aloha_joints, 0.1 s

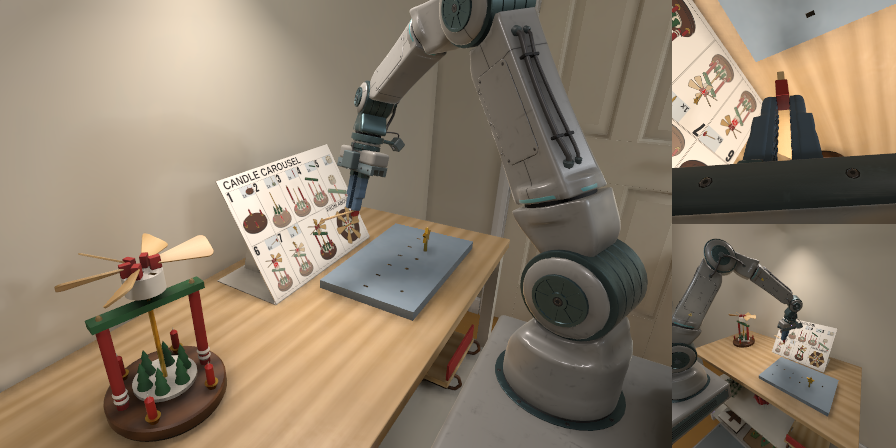R joints 18 25 -15 99 24 64 -115, 517 -190 211, 7 26 -96, -95 32 2, 9. Torso joints 546. Base. Camera 58 556 544, 51 -76 -40, -83 -56 -1
[0.315, 0.438, -0.258, 1.721, 0.413, 1.112, -2.004, 0.08, 0.546, 0.000, 0.000, 0.000]

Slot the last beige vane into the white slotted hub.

[0.257, 0.408, -0.171, 1.671, 0.333, 1.235, -2.131, 0.00, 0.546, 0.000, 0.000, 0.000]
